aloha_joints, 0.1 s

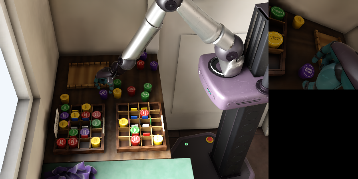R joints 10 47 -3 106 61 -15 -37, 565 -153 77, 1 1 -100, 78 -62 0, 30, tips 15 15 125, 15 77 125, 6 44 74, -10 40 65, -22 39 59. Torso joints 765. Base. Camera 687 1018 1287, -15 -68 -72, -98 22 0
[0.183, 0.828, -0.060, 1.847, 1.059, -0.256, -0.647, 0.31, 0.015, 0.015, 0.125, 0.015, 0.077, 0.125, 0.006, 0.044, 0.074, -0.010, 0.040, 0.065, -0.022, 0.039, 0.059, 0.765, 0.000, 0.000, 0.000]

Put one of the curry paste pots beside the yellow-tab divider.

[0.202, 0.877, -0.065, 1.803, 1.049, -0.260, -0.625, 0.31, 0.015, 0.015, 0.125, 0.015, 0.077, 0.125, 0.006, 0.044, 0.074, -0.010, 0.040, 0.065, -0.021, 0.039, 0.060, 0.765, 0.000, 0.000, 0.000]
